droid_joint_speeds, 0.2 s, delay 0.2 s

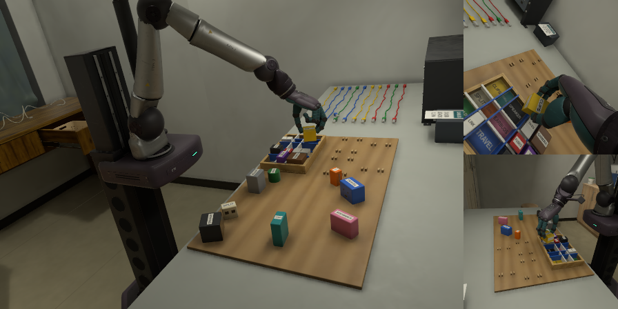R joints -3 24 28 107 -42 21 40, 521 230 893, -2 -1 -100, 94 35 -2, 35, tips 15 23 126, 22 73 126, 4 73 127, -10 40 66, -21 39 60. Torso joints 577. Base. Camera 861 -785 1300, -49 77 -40, 87 47 -17

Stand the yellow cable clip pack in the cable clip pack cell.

[0.41, 0.82, 0.92, -0.39, 0.06, 0.56, -1.55, 0.79, 0.000, 0.000, 0.000, 0.000, 0.000, 0.000, 0.000, 0.000, 0.000, 0.000, 0.000, 0.000, 0.000, 0.000, 0.000, 0.000, 0.000, 0.000, 0.00]
